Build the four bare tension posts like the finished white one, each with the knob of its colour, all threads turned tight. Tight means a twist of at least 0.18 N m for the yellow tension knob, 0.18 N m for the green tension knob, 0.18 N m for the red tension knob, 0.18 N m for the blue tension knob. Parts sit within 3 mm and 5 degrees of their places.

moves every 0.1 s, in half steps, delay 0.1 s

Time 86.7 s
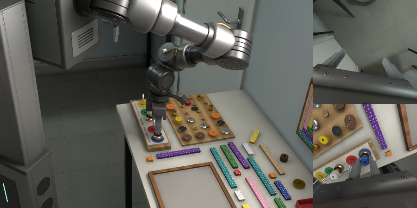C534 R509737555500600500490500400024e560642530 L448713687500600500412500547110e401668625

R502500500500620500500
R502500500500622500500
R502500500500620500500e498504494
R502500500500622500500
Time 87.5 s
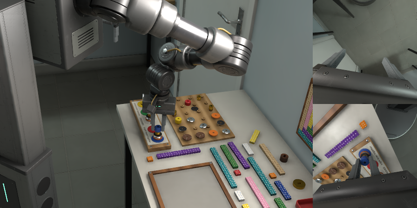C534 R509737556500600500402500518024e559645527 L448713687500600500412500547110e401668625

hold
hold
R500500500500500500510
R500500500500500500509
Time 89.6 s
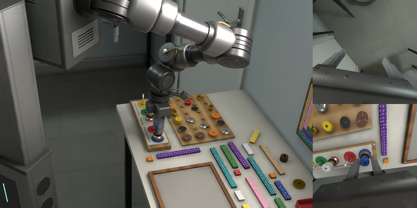C534 R509737556500600500542500409033e560641531 L448713687500600500412500547110e401668625

R500500500500380500500
R500500500500378500500
R500500500500380500500
R500500500500380500500
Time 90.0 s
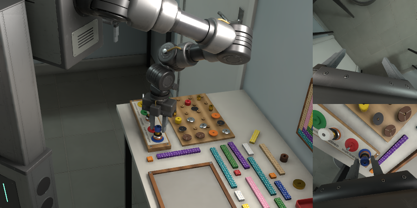C534 R509737556500600500596500471033e560639533 L448713687500600500412500547110e401668625

R500500500500380500500e503488514
R500500500500380500500
R500498500500380500500
R500498500500382500500
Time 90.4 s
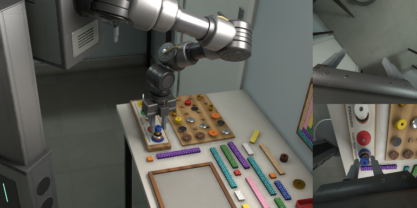C534 R509737555500600500585500552033e561637536 L448713687500600500412500547110e401668625

R500500500500380500500
R500500498500380500500e501488514
R500500500500408500500
R498500500500456500500
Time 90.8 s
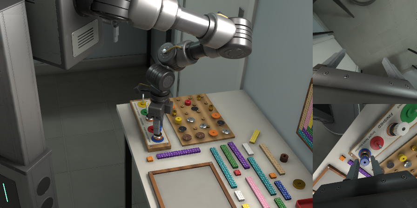C534 R509737555500600500518500598033e561636538 L448713687500600500412500547110e401668625

R498500500
hold
R500500500500500500500
hold
hold
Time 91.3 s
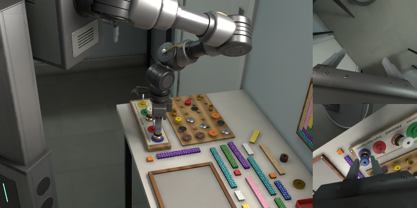C534 R509737555500600500499500600033e561635539 L448713687500600500412500547110e401668625

R500498500500500500467
hold
hold
R500500500
R500500500500510500500
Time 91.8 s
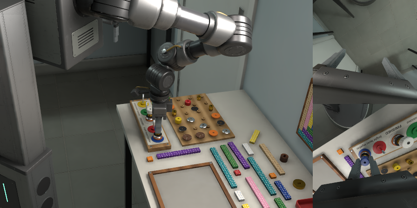C534 R509737555500600500499500600025e561635539 L448713687500600500412500547110e401668625

R500500500500550500500
R500500500500590500500
R500500500500610500500
R500500500500612500500
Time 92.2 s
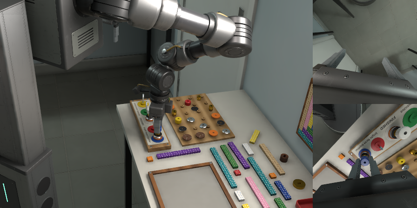C534 R509737555500600500530500595025e561636538 L448713687500600500412500547110e401668625

R500500500500616500500e500506490
R500500500500614500500
R500500500500616500500
R500500500500616500500
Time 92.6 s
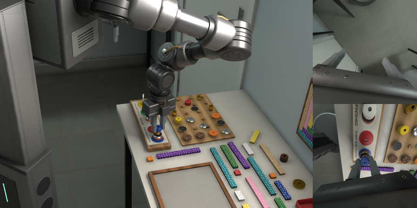C534 R509737555500600500589500546025e561638536 L448713687500600500412500547110e401668625

R500500500500616500500e500506490
R500500500500614500500
R500500500500616500500
R500500500500616500500
